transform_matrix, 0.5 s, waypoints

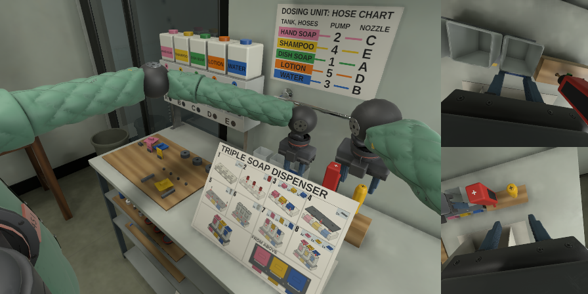R 766 -371 259, 33 1 -94, 1 -100 -1, 57. L 846 -163 134, 3 0 -100, 1 -100 0, 39. Base. Camera 163 -458 669, 62 58 -52, 68 -73 0
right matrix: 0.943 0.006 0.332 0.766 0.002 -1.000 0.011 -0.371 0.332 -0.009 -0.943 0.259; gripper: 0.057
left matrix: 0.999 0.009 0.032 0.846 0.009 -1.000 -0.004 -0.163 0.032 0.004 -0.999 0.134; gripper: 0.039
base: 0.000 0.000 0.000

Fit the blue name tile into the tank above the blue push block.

left matrix: 1.000 0.009 0.019 0.847 0.010 -1.000 -0.005 -0.163 0.019 0.006 -1.000 0.128; gripper: 0.029
